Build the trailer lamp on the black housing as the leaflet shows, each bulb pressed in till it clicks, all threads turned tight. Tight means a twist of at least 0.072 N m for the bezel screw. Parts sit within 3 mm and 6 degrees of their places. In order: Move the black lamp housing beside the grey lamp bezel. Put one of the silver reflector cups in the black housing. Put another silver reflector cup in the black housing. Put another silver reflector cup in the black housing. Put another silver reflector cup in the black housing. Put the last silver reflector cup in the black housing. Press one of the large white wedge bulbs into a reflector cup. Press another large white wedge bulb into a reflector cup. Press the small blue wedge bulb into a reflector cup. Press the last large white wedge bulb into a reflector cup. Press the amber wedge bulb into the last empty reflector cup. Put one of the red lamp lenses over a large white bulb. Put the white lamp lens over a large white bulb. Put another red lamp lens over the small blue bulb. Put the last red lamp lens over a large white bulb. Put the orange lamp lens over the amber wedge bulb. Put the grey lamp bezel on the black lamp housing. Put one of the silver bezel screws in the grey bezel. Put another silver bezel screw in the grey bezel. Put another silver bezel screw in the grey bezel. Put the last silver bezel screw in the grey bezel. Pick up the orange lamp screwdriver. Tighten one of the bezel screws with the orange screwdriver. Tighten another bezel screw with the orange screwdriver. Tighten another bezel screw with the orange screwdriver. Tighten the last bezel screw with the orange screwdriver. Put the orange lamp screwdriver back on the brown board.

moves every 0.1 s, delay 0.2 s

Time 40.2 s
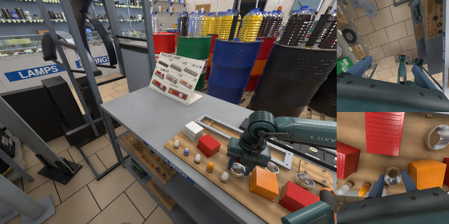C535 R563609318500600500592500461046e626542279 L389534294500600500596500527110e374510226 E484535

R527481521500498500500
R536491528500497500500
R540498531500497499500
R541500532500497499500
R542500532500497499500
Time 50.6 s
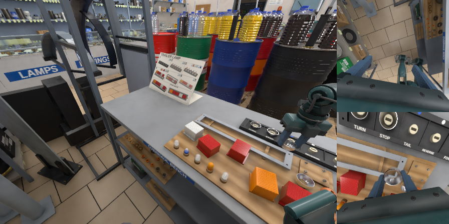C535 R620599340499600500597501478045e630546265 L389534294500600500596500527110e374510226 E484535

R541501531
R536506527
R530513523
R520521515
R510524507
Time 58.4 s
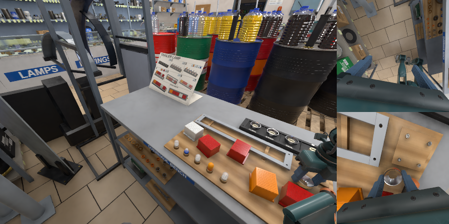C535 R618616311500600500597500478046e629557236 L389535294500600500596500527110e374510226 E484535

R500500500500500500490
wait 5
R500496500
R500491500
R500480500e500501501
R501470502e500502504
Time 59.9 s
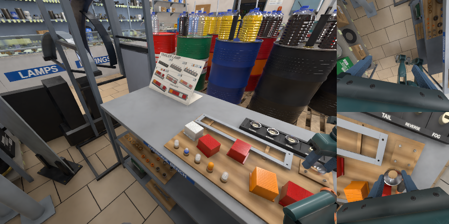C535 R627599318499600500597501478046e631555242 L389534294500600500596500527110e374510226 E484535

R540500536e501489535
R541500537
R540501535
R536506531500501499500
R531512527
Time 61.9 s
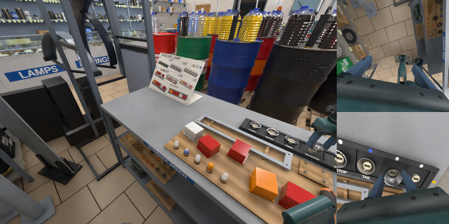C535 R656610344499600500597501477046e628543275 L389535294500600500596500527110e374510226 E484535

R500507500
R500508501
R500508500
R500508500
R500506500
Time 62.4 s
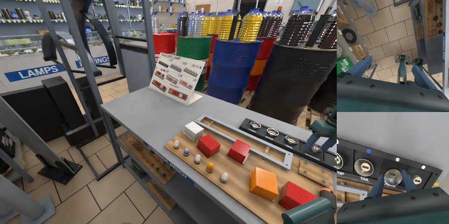C535 R656613344499600500597501477046e627543276 L389535294500600500596500527110e374510226 E484535

R500503500
hold
hold
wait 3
R500501500500499500510
hold
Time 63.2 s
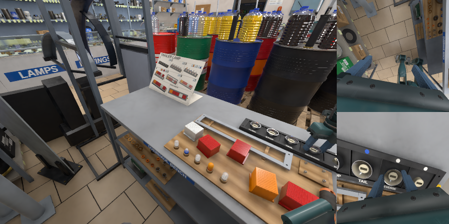C535 R656615344500600500597501477046e627543277 L389535294500600500596500527110e374510226 E484535

hold
hold
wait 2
R500493500
R500485500
R500473500
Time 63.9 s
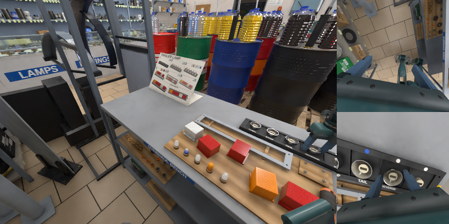C535 R656614344500600500597500478056e627543276 L389535294500600500596500527110e374510226 E484535

R500466500500501501500
R499470500
R500480500500500500500
R500491500
hold
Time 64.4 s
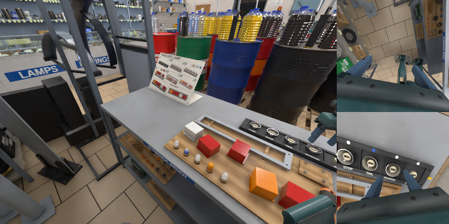C535 R656600344499600501597501477056e628543274 L389535294500600500596500527110e374510226 E484535

R500500500
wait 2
B495496495
B485489487
B474481479
B466475472
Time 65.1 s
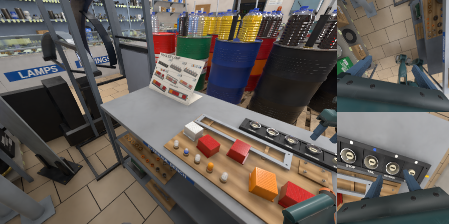C535 R656599344500600501597501477056e630543272 L389535294500600500596500527110e376510226 E484535

B461471467
B458470465
B459471466
B463474470
B471479476
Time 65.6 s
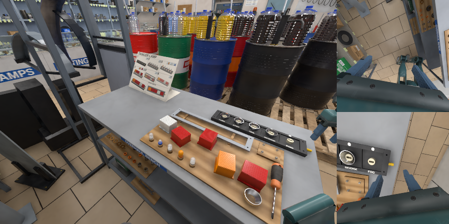C535 R656600344499600501597501477056e628543274 L389535294500600500596500527110e374510226 E484535

B480485483
B491493492
hold
hold
hold
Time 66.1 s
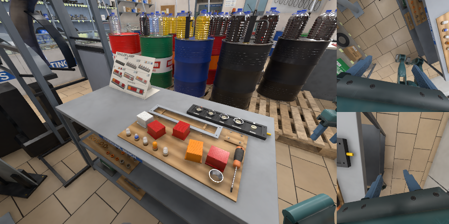C535 R656600344499600501597501477056e628543274 L389535294500600500596500527110e374510226 E484535

hold
hold
hold
R493500498
R483500496
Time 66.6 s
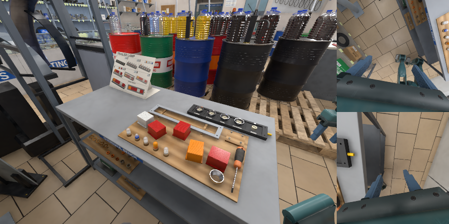C535 R656600344499600501597501477056e628543274 L389535294500600500596500527110e374510226 E484535

R469500492
R457500489
R450500487
R447500487
R446500486e502506485
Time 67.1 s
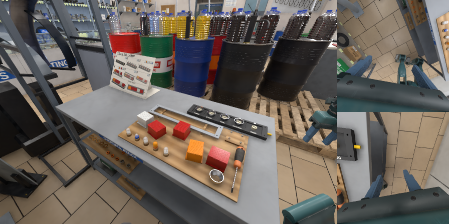C535 R638600339500600501597500477056e630546264 L389535294500600500596500527110e374510226 E484535

R445500486e501506490
R445500486e500505496
R445501486500499500500
R445501486
R445500487
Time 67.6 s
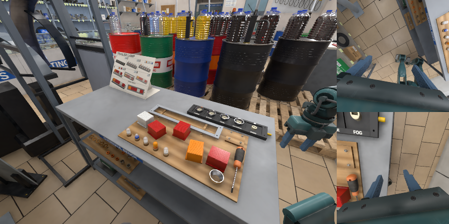C535 R612600333500600501597500477056e631548260 L389535294500600500596500527110e374510226 E484535

R445500487
R445501486
R445501486
R445500487
R445500487
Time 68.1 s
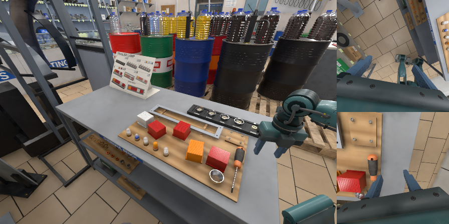C535 R580600324501600501598500478056e630544268 L389535294500600500596500527110e374510226 E484535

R445500486500499501500
R445501486
R448502487e476483544
R457505489e475485539
R469508492
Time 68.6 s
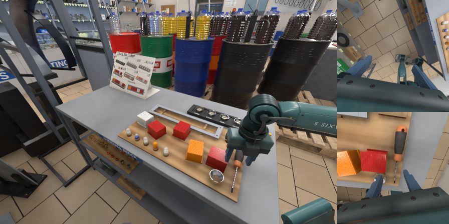C535 R553600317500600501598500479056e620538290 L389535294500600500596500527110e374510226 E484535

R482509495
R493506499
hold
R500501501
hold
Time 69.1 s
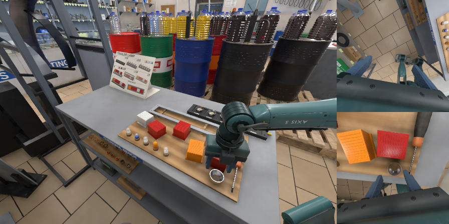C535 R542603314500600500598500479056e614535299 L389535294500600500596500527110e374510226 E484535

hold
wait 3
R501503499
R502508499
R503514498
R503517498
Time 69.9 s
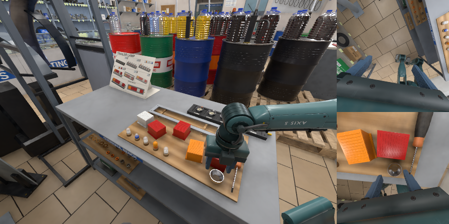C535 R543605314500600500598500479056e615536298 L389535294500600500596500527110e374510226 E484535

R503514498499499501500
R502510499
R501505500500500500500
hold
hold
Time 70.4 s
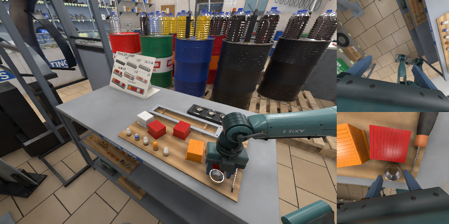C535 R544611314500600500598500479056e615538298 L389535294500600500596500527110e374510226 E484535

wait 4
R500501500
R500503500
R500507500
R500510500501501500500
R499509500
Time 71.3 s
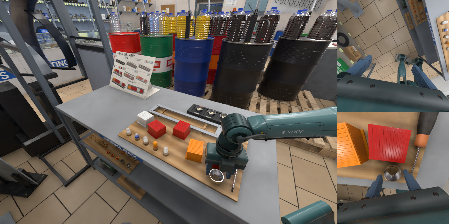C535 R544613313500600499598500479056e615539298 L389535294500600500596500527110e374510226 E484535

R499507499
hold
hold
hold
R500500500500500500460
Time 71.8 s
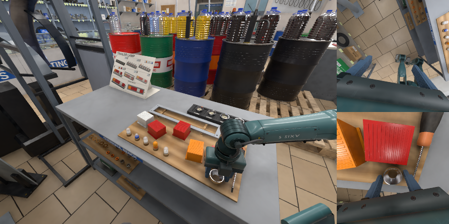C535 R543616313500600500598500478056e614540299 L389535294500600500596500527110e374510226 E484535

R500500500500500500460
R500500500500500500460
R500500500500500500460
R500500500500500500490
R500500500500500500490
R500500500500500500490
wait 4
R500496500
R500491500
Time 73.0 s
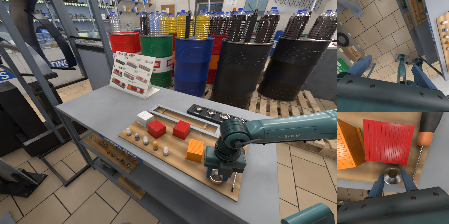C535 R544615313500600500598500478046e614540299 L389535294500600500596500527110e374510226 E484535

R501480501
R502470502
R508468507500499500500
R515472515
R525482525499498499500
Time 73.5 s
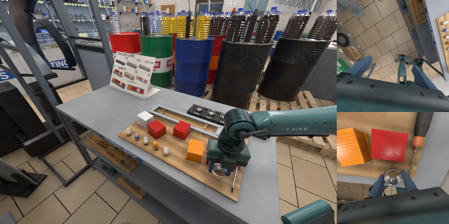C535 R546603316500600501598501479046e617537295 L389535294500600500596500527110e374510226 E484535

R533492532
R538498536500497500500
R539500537500497500500e507501487
R539500537500497499500e504499493
R538499538501497499500e502500497
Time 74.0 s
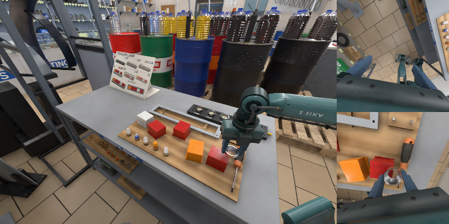C535 R564599334499600499599501484046e622539287 L389535294500600500596500527110e374510226 E484535

R538500538501497499500
R538500538
R538500537500498500500
R538500537501497500500
R538500538501497499500
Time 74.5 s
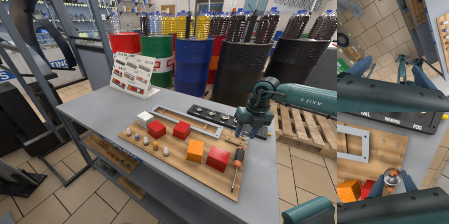C535 R582599352499600500599501488046e622539288 L389535294500600500596500527110e374510226 E484535

R538500538501497499500e488494518
R537500538500497499500
R537500537501497499500
R533506533501497499500
R527512528
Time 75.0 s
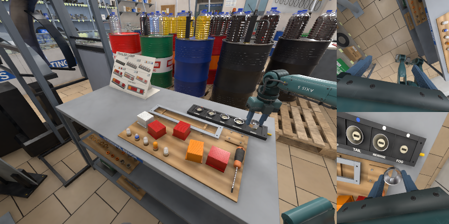C535 R603599372499600500600501493046e615537298 L389535294500600500596500527110e374510226 E484535

R518520519500499499500
R509525511500499500500
R503520505
R500511501
hold
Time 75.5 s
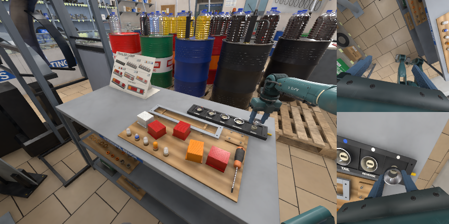C535 R612608381499600500600501496046e607541307 L389535294500600500596500527110e374510226 E484535

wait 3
R500500500
hold
hold
R500501500
R501502500
R502503500
R502505499
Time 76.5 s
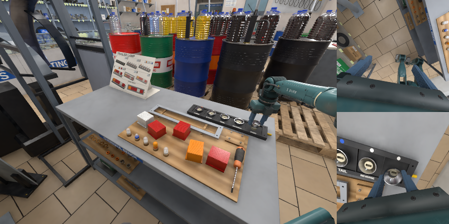C535 R612610381499600500600501496046e607541307 L389535294500600500596500527110e374510226 E484535

R501507499
R501508500
R501508500
R500508500
R500506500
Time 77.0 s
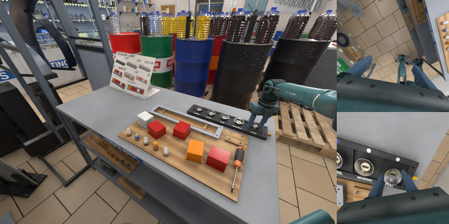C535 R612613380499600500600501496046e607543307 L389535294500600500596500527110e374510226 E484535

R500503500
R500501500
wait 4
R500501500500500500510
hold
hold
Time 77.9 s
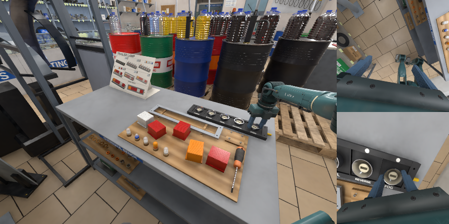C535 R612615380499600501600501496047e607543307 L389535294500600500596500527110e374510226 E484535

hold
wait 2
R500493500
R500485500
R496475499
R488470496500501500476
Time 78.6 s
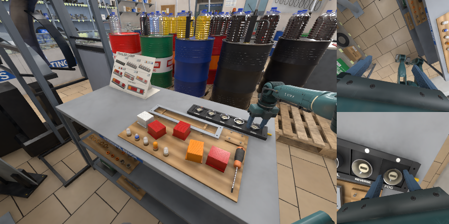C535 R612612380499600501600501496056e607542307 L389535294500600500596500527110e374510226 E484535

R475475492500503500500
R464485487500505500500e509488491
R455494485500506500500e507492492
R451498483500507500500e505496494
R449500482499507500500
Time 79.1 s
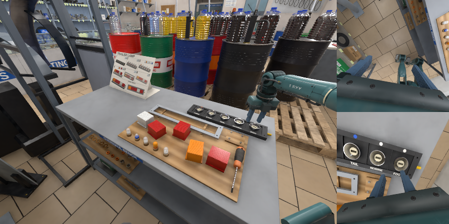C535 R597602375500600501599500489032e612536302 L389535294500600500596500527110e374510226 E484535

R449500482499507500500
R449500483500506500500
R449500483500506501500
R449500482500507501500
R449500482500507501500e487493512
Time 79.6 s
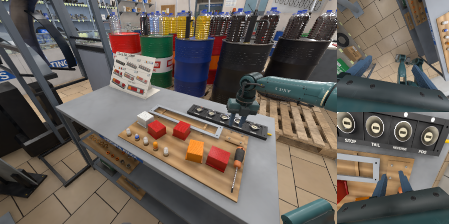C535 R573602366501600501598499478032e610536303 L389535294500600500596500527110e374510226 E484535

R449500483500507501500
R449499483499507500500
R449500482499506500500
R449500482500506501500
R449499482500507501500
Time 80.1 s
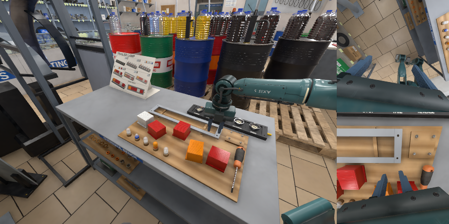C535 R546601357501600500594499466032e601533311 L389535294500600500596500527110e374510226 E484535

R449499482500507501500e469493518
R449500482500506500500
R449500482500506500500
R450501483499507501500
R453502484499506501500
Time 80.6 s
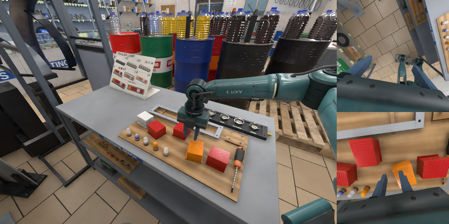C535 R516601346501600500589499454032e584530320 L389535294500600500596500527110e374510226 E484535

R462505487500505501500
R474509490
R487510495500502500500
R495507499
R499503500
